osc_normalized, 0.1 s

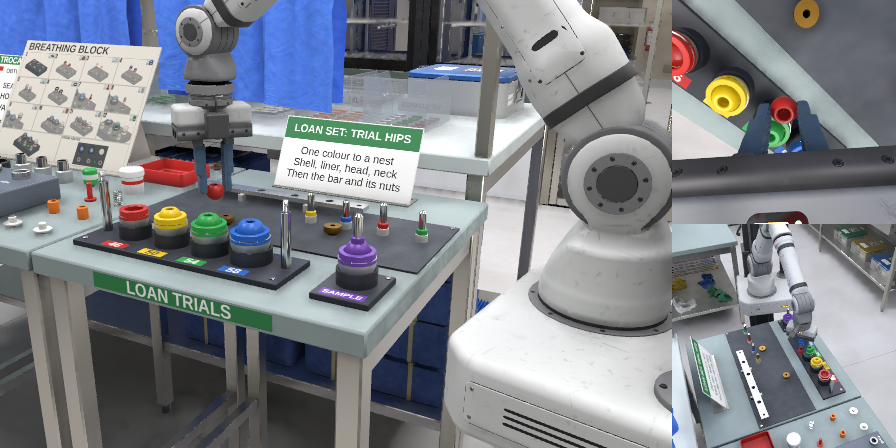R 614 96 96, 0 0 -100, -51 -86 0, 26. Camera -105 752 359, 57 -76 -32, -80 -60 2

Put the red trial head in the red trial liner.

[0.127, 0.081, -0.006, 0.000, 0.000, 0.000, 0.61]
